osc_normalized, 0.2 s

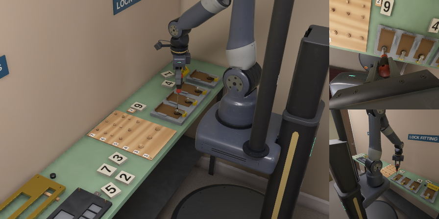R 334 -47 178, -1 1 -100, 47 -88 -1, 26. Base. Camera -260 1253 1008, 37 -74 -57, -89 -46 2

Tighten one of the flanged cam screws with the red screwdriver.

[0.000, 0.000, 0.000, 0.000, 0.000, 0.027, 0.69, 0.000, 0.000, 0.000]
